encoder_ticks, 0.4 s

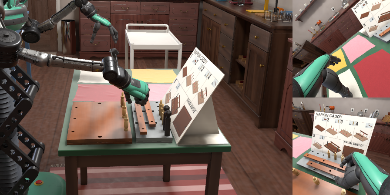R joints 33 59 -42 79 95 -39 5, 528 -318 890, 0 53 -85, 100 0 0, 20, tips 15 23 124, 15 71 126, 6 43 74, -10 41 66, -22 39 60. L joints 7 34 -1 129 28 -91 21, 418 263 990, 1 0 -100, -100 0 -1, 96, tips 15 12 123, 21 -106 124, 4 -106 125, -13 -107 122, -28 -104 102. Torso joints 326. Base. Camera 385 -1682 1406, 12 93 -34, 99 -12 3
2419,2723,1575,2949,3127,1607,2101,20,15,23,124,15,71,126,6,43,74,-10,41,66,-22,39,60,2123,2432,2039,3510,2363,1017,2286,96,15,12,123,21,-106,124,4,-106,125,-13,-107,122,-28,-104,102,326,0,0,2048

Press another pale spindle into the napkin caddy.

2551,2626,1474,2952,2796,1550,2334,20,15,22,124,15,70,126,6,44,74,-10,41,66,-21,39,60,2123,2432,2039,3510,2364,1018,2286,96,15,12,123,21,-106,124,4,-106,125,-13,-107,122,-28,-104,102,326,0,0,2048
